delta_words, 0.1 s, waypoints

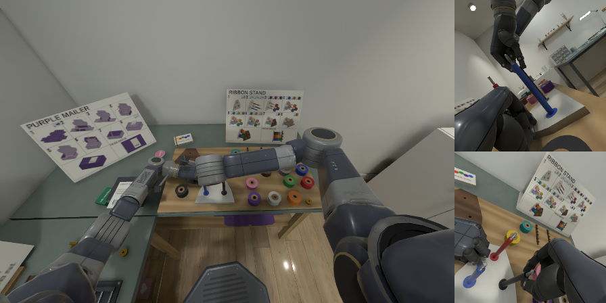R -11 504 326, 1 100 0, 35 0 93, 0, tips 16 36 124, 20 56 126, 7 45 63, -10 43 56, -22 42 51. L -94 615 366, 65 76 -7, -75 65 9, 0, tips 21 -44 80, 17 -51 125, 6 -44 75, -10 -40 66, -23 -38 59. Base. Camera 643, 0 73 68, 100 0 0

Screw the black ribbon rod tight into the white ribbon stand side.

R left 5 down 1 away 2 ccw 8 open 1t500498500i500502500m500499500r500499500l500500500 L right 2 down 12 near 1 tipnear 1 ccw 1 tipleft 1t500500500i499501499m500500500r500500500l500500500 B500500500
